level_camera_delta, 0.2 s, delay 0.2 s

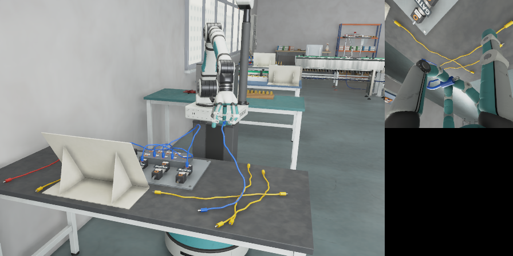R 152 397 1381, 1 97 -26, 94 -9 -33, 12, tips 0 -14 131, 96 -31 142, 9 11 132, -9 10 131, -89 -29 145. Base. Camera 1499, 0 29 96, 100 -1 0

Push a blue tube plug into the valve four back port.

R520580562515500500488t500515488i500500500m496488491r499486492l500500500 B500500500
